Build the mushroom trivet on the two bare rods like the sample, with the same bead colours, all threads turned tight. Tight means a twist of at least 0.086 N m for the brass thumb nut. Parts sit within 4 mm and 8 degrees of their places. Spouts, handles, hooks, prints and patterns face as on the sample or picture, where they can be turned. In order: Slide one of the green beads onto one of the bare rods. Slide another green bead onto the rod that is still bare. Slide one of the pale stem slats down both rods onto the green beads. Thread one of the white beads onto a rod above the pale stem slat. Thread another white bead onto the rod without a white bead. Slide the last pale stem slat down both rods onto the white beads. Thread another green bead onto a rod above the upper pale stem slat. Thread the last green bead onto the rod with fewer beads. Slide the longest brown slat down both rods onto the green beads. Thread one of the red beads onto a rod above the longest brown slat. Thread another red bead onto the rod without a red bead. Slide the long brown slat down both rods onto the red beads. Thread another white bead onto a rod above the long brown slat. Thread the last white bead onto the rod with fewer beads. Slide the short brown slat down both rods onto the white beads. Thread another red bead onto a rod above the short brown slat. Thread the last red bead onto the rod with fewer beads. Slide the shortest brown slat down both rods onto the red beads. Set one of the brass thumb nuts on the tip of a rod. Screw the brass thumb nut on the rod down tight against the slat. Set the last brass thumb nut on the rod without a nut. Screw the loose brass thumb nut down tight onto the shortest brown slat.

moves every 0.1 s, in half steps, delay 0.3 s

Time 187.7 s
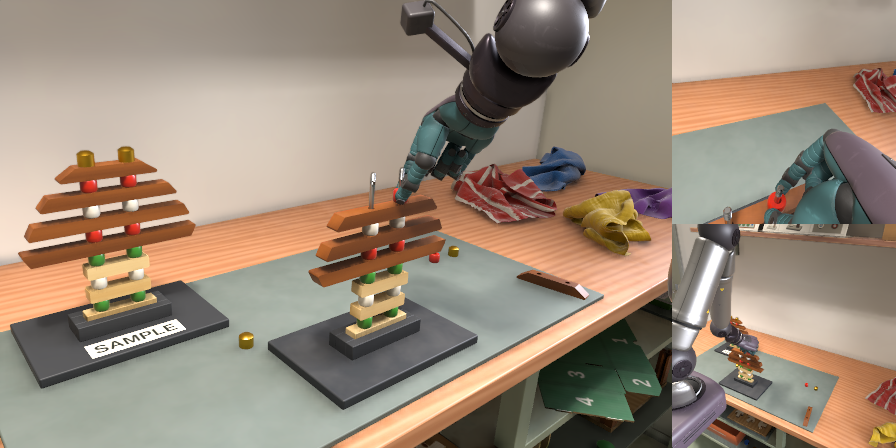C520 R524546409458591504510500600007t516531624i515562625m507545563r490542556l478542551e580420380

R546484513500502500500m500498508r500499508l501498506
R570484527500510500500m500499507l501499504
R590490543500518500500m499500506l500500503
R600508562500528500500m499501503r500500502l500500502
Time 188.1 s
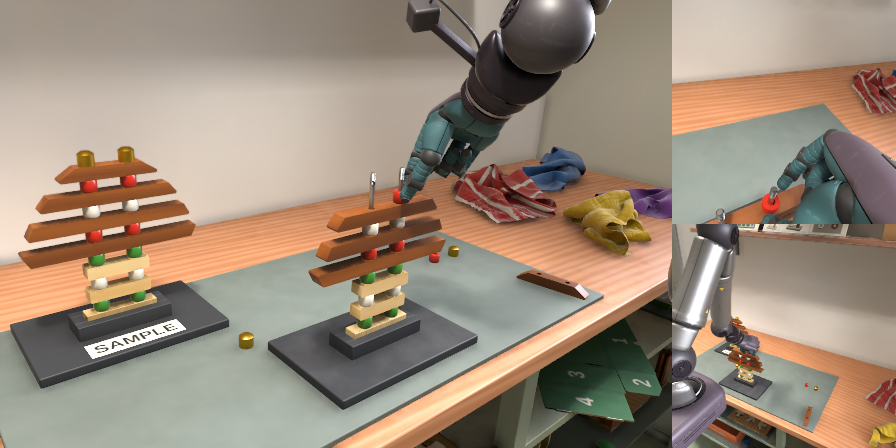C520 R526545409458591504510500600016t515526624i515569625m507544565r490541559l478540554e582419378

R601528578500534500500m500500502l500500502
R593548589500538500500m500500502r500500501e518540577
R582564597500540500500
R571576601500540500500
